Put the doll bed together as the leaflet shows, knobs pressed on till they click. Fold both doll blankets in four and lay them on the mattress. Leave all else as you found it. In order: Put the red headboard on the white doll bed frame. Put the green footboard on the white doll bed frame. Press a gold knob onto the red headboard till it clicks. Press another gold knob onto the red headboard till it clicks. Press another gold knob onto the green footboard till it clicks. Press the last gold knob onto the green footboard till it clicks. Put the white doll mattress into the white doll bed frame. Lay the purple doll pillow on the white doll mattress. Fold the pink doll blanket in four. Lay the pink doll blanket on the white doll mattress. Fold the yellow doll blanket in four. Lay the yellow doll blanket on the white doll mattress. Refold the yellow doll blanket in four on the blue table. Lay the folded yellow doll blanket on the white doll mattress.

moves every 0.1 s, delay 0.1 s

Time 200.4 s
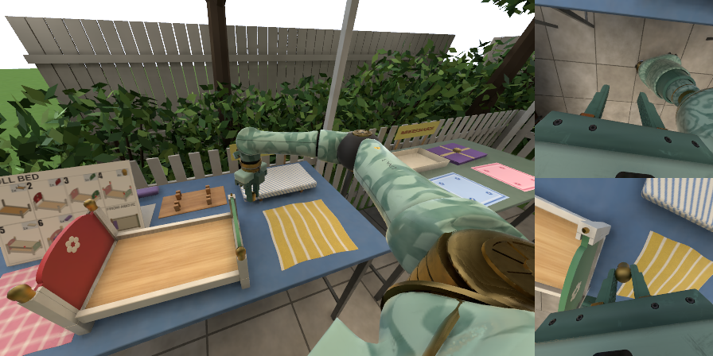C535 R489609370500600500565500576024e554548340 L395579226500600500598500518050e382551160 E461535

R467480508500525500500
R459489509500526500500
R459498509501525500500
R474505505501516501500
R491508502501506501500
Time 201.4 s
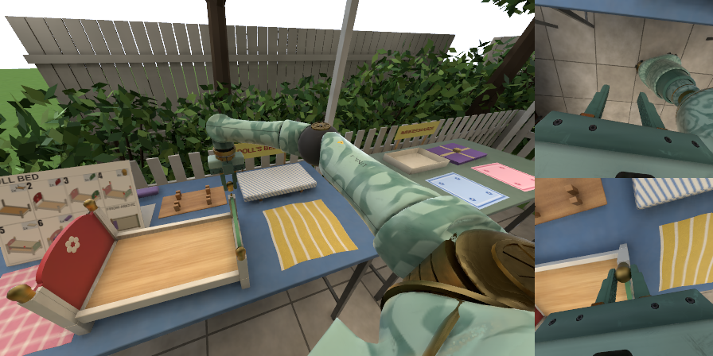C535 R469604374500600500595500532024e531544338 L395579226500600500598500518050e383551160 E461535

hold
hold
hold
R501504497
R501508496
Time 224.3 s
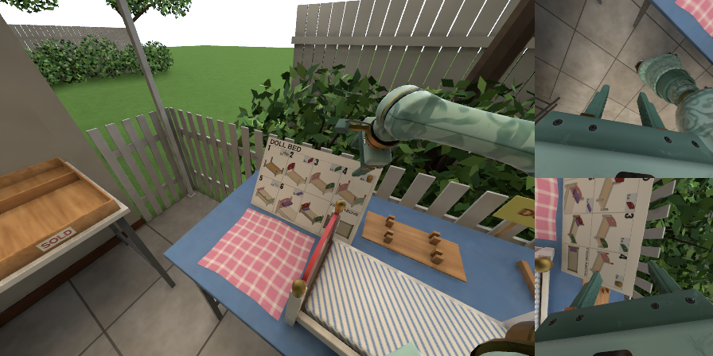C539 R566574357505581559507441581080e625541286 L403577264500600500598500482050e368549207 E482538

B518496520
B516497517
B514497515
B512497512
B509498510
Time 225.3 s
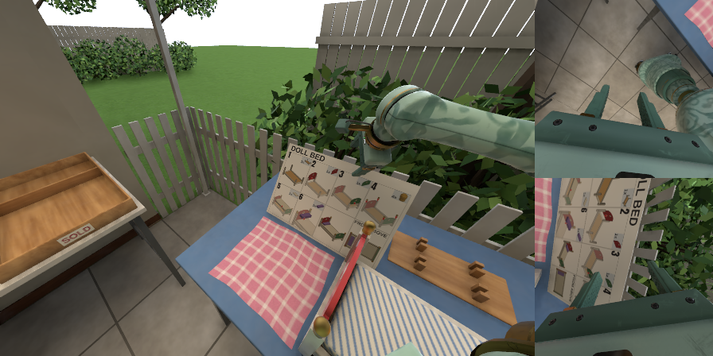C539 R566574357505581559507441581080e624541289 L403577264500600500598500482050e367549207 E482538

hold
hold
E490498
E465495
E435490
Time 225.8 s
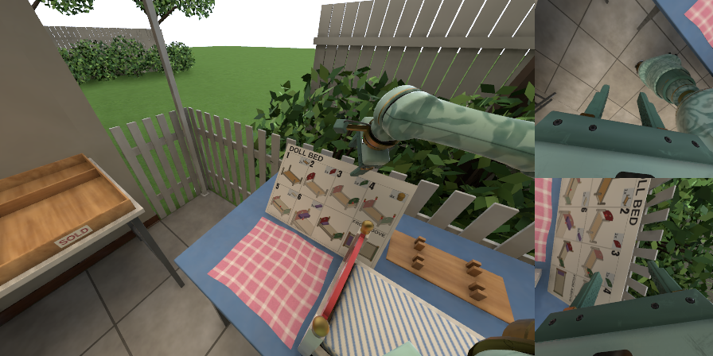C539 R563574358504581559505441581080e623541291 L402577262500600500599500484050e368550204 E481538

E414487
E415487
E438490
hold
hold
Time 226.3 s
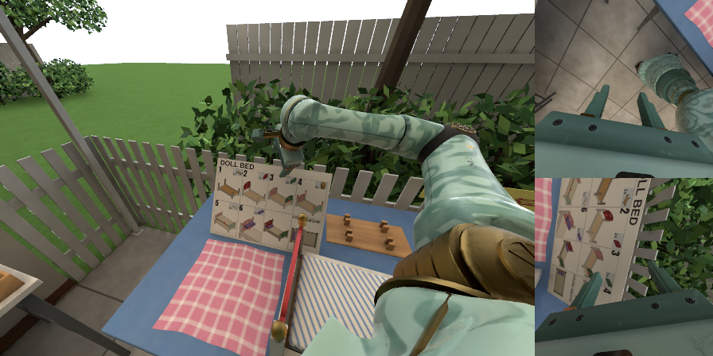C535 R508575371481581556474441577080e589542331 L396579221500600500597500523050e386551154 E459535

hold
hold
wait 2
R519491514496503502500
R537483528493506504500
R545482533492506505500
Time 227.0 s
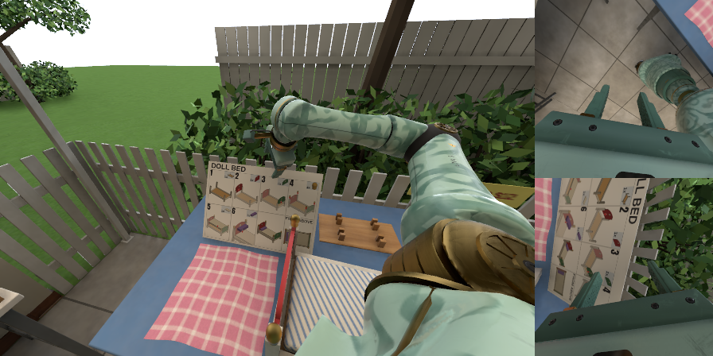C535 R507574373480582554474443578080e589542332 L396579218500600500597500525050e388551151 E457534

R546486534493506505500
R545493535493506504500
R544502534493506504503
R538521529493506505500
R531539522493507505500
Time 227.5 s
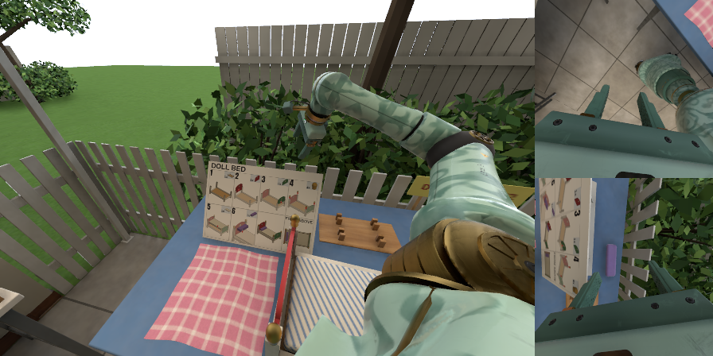C535 R531569392478587543488453588083e597544326 L396579218500600500597500525050e388551151 E457534

R522550516493507505500
R516555511493507504500
R514558509493507504500
R513558509493506505500
R512558508493506505500
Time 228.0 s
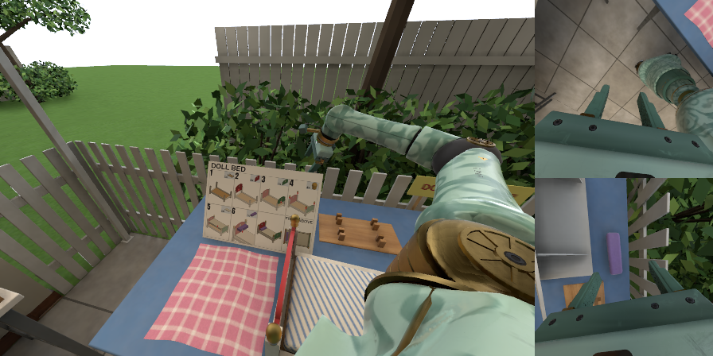C535 R542592401475591534502465594083e599547324 L396579218500600500597500525050e388551151 E457534

R512558508493506504500
R512557508493506504500
R511553507493505504500e480509515
R507533504496503502500
R502511501
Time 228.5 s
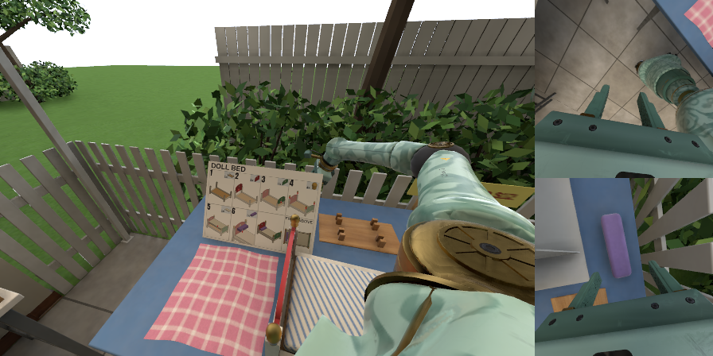C535 R549623406470592524515479597083e592551330 L396579218500600500597500525050e388551151 E457534

R501503498500501500500
hold
hold
hold
hold
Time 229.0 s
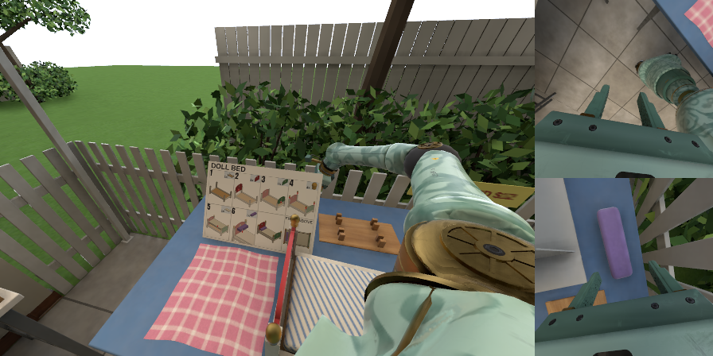C535 R550629406469592523517482597083e590552331 L396579218500600500597500525050e388551151 E457534

hold
hold
hold
R500499500
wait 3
R490518500500499500500
R481536499500499500495
R482536500
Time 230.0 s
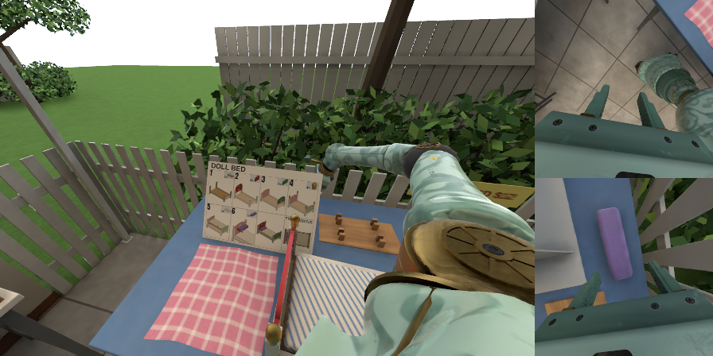C535 R550629407469592523517482597083e589553332 L396579218500600500597500525050e388551151 E457534

R489527503
R493523504
R494521504
R495513503
R498504501500500500497
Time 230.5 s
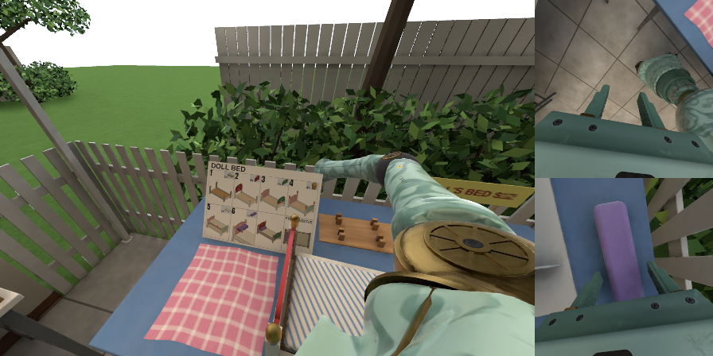C535 R542647408469592522517482597078e578561336 L396579218500600500597500525050e388551151 E457534

hold
R500500500500500500460
R500500500500500500460
R500500500500500500490
R501499500500500500490
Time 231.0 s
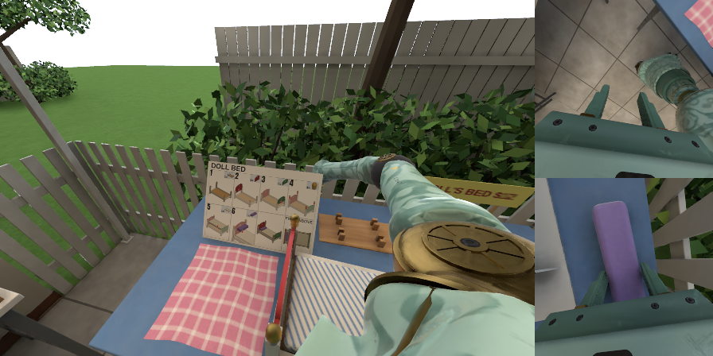C535 R542648409469592522516482597057e577562337 L396579218500600500597500525050e388551151 E457534

R501499500500500500490
hold
hold
R500500499
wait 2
R500481500
R498463499
R493451494
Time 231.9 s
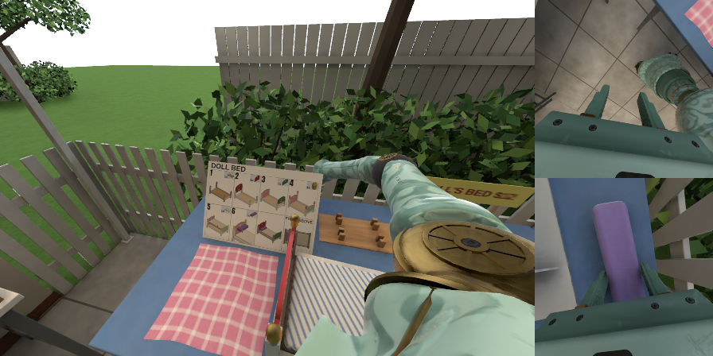C535 R542648408469592522516482597057e579560336 L396579218500600500597500525050e388551151 E457534

R486447490500500500500
R482445488
R481445487
R480445487e509485496
R480445487
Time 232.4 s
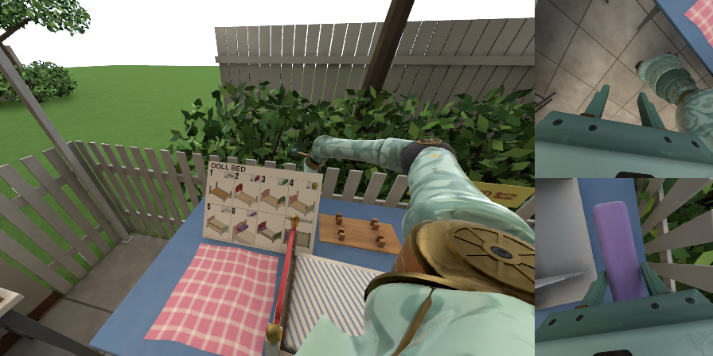C535 R535618403469592523517482597057e589550332 L396579218500600500597500525050e388551151 E457534

R480444487
R481445487
R480445487
R479444486
R479444486
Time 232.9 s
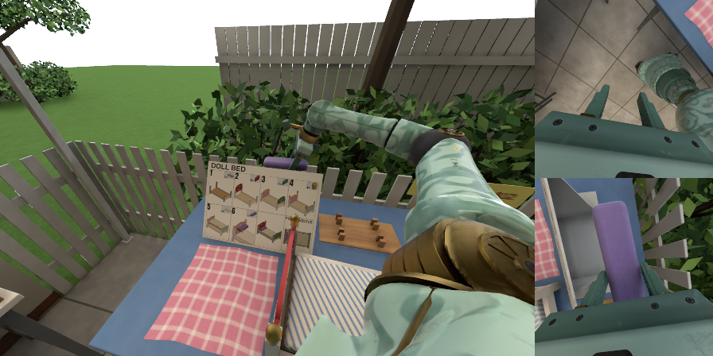C535 R524588396469592523517482597057e590544331 L396579218500600500597500525050e388551151 E457534

R481448488
R488467492
hold
hold
hold
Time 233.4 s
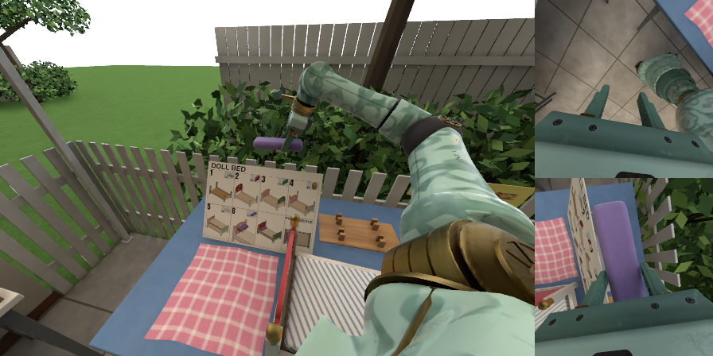C535 R517568392469592523516482597057e586539334 L396579218500600500597500525050e388551151 E457534

hold
B501503496
B501509488
B502516479
B503523470
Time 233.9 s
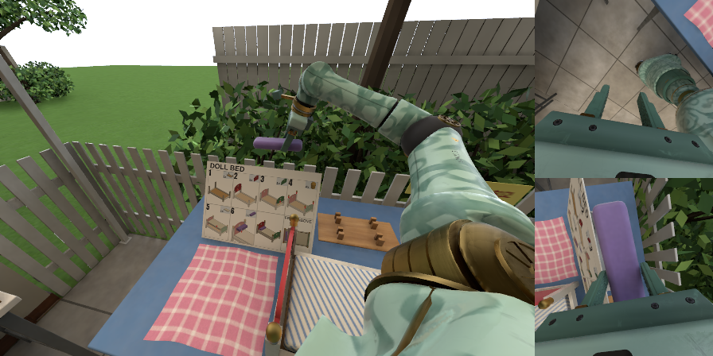C535 R517568391469592522516482597057e585539333 L396579218500600500597500525050e387551151 E457534

B504529462
B505534454
B506540447
B506545440
B507549434
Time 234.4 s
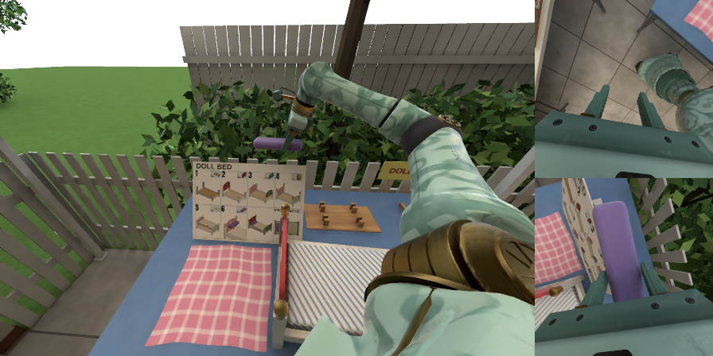C535 R517568391469592522516482597057e585539333 L396579218500600500597500525050e387551151 E457534

B509553429
B510556426
B510559422
B510560420
B510561419
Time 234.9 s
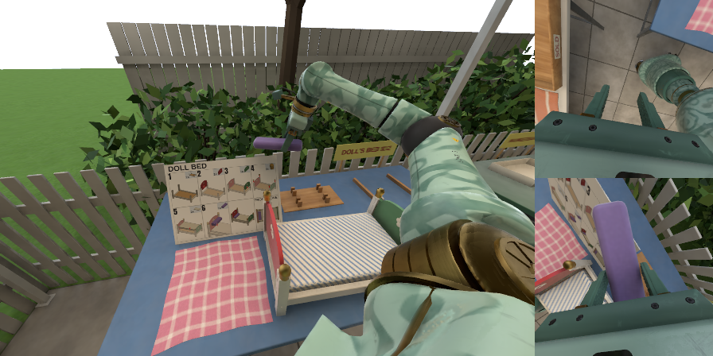C535 R517568391469592522516482597057e586539329 L396579218500600500597500525050e383551153 E457534

B511561419
B511561419
B510560420
R500499500 B509557423
B509554428
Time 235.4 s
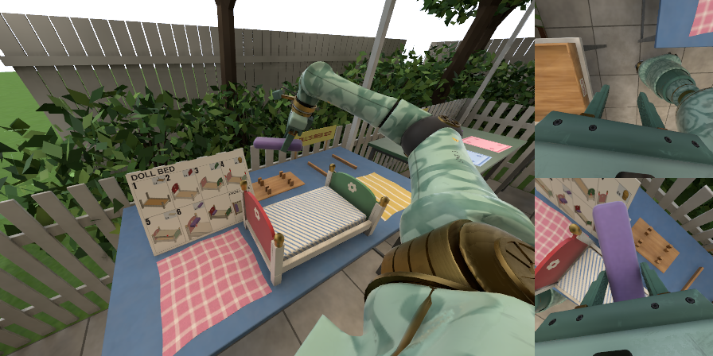C535 R517568392469592522516482597057e586539334 L396579218500600500597500525050e388551151 E457534

B509551432
B508547437
B506543443
B505538450
B504532458
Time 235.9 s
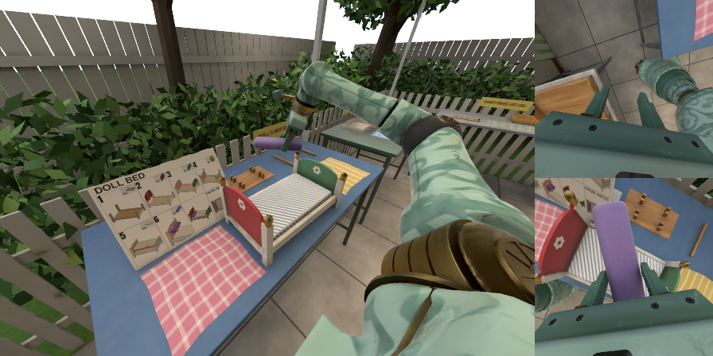C535 R517568392469592522516482597057e586539334 L396579218500600500597500525050e388551151 E457534

B503526466
B503520474
B502513483
B501506492
hold
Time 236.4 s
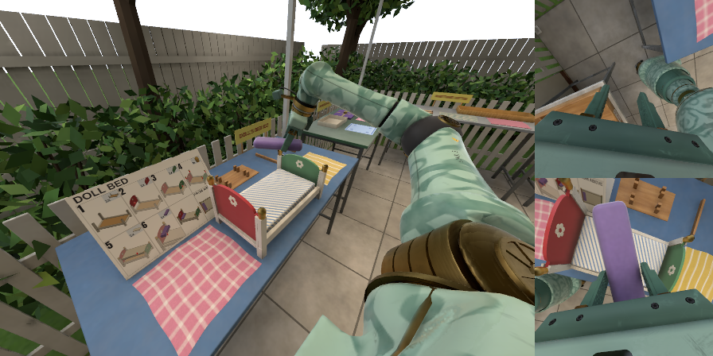C535 R517568392469592523516482597057e586539334 L396579218500600500597500525050e388551151 E457534

hold
hold
hold
E504502
E524510
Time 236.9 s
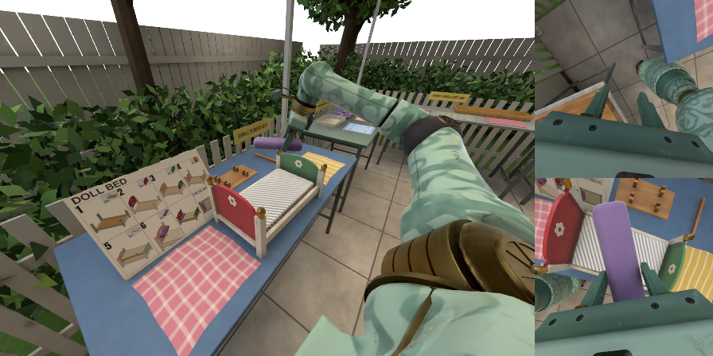C535 R517568392469592522516482597057e585539334 L396579218500600500597500525050e388551151 E457534

E552521
E574529
E576530
E556522
hold
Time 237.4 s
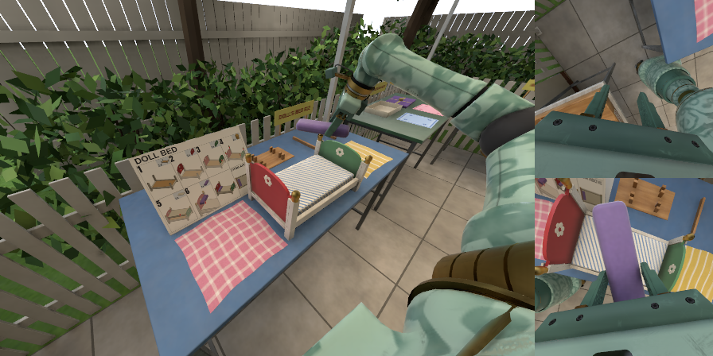C540 R553566385474592529537482591057e607536314 L397576241500600500600500504050e375549178 E470539

hold
hold
hold
hold
hold
R486519495496509504500
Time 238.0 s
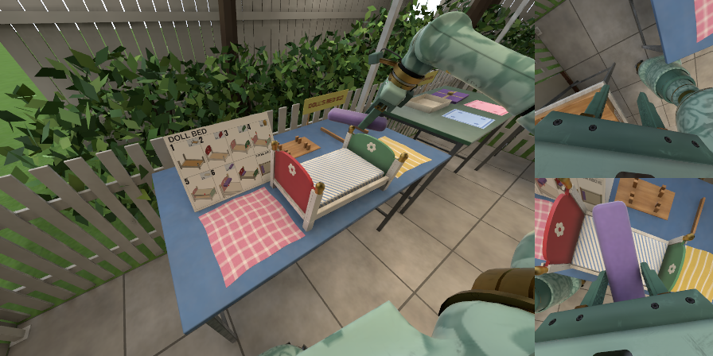C543 R576564376479592532550482585057e619535298 L400575257500600500599500489050e369548198 E478543

R471538490492517508500
R465545489492517509500
R464545488493515509500
R465545488493515509500
R465545488492515508500
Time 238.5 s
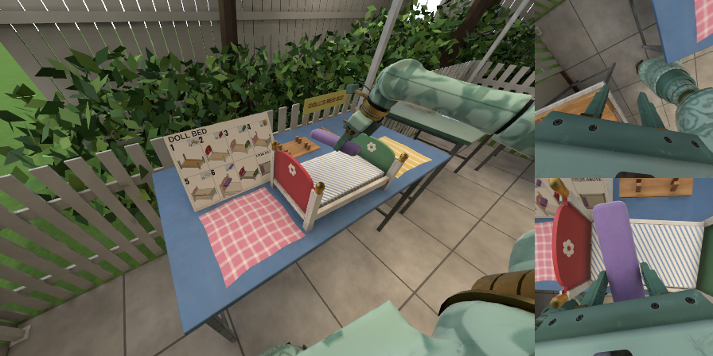C543 R560585371475593526572500569057e618539299 L400575257500600500599500489050e369547198 E478543

R465545488492517509500
R467542489492517510500
R479525493495511507500e494503506
R493508497
hold
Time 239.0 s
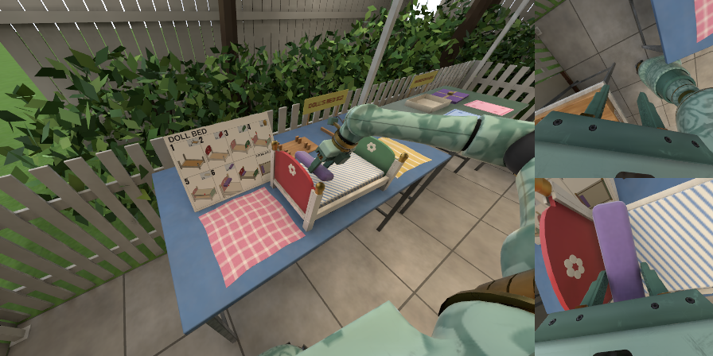C543 R545604366468592522586519548057e613543304 L400575257500600500599500489050e369548198 E478543

hold
hold
R494513497
R489526493
R489529493
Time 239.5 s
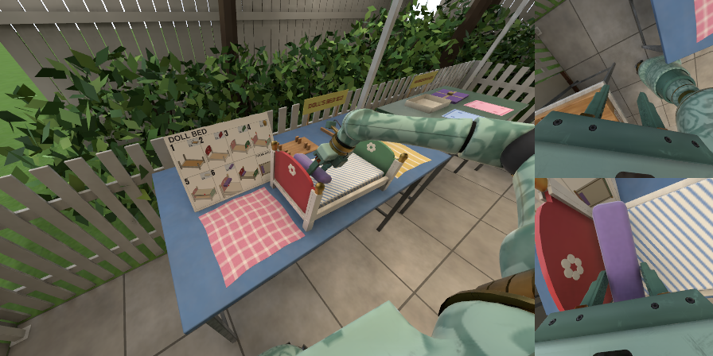C543 R544606366468592521586519548057e613543305 L400575257500600500599500489050e369548198 E478543

R491525494
R494520496
R497515497
R499508499
R500502500
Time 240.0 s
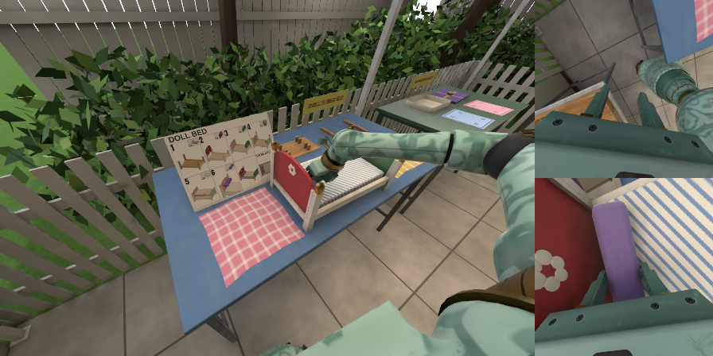C543 R540619364468592522586519548057e610548307 L400575257500600500599500489050e369548198 E478543

hold
hold
R500501500500500500510 L511512518502505499500e500505516
R500497499500500500509 L522524537503511498497e501515535
R505482497 L526529544504514498500
R510464494500499500507 L528529543505514497500
